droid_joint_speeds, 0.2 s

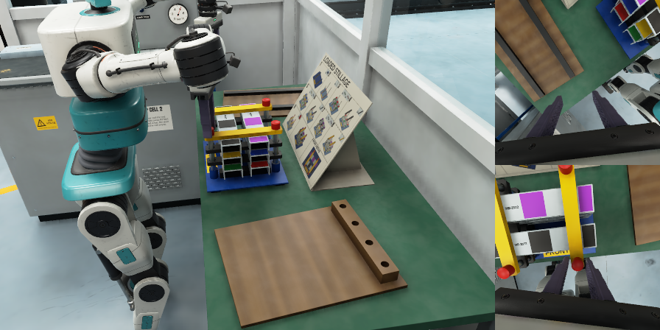R joints 108 41 -101 132 -79 82 108, 310 -133 997, 0 0 -100, -32 -95 0, 38. L joints 103 71 -91 118 99 -98 14, 380 320 1037, 0 0 -100, -56 -83 0, 68. Torso joints 398. Base. Camera 232 -1161 1539, 15 83 -55, 98 -20 -4

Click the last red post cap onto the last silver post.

[0.16, 0.02, 0.17, -0.08, 0.28, 0.15, -0.08, 0.70, 0.00, 0.00, 0.00, 0.00, 0.00, 0.00, 0.00, 0.47, 0.000, 0.000, 0.000, 0.00]
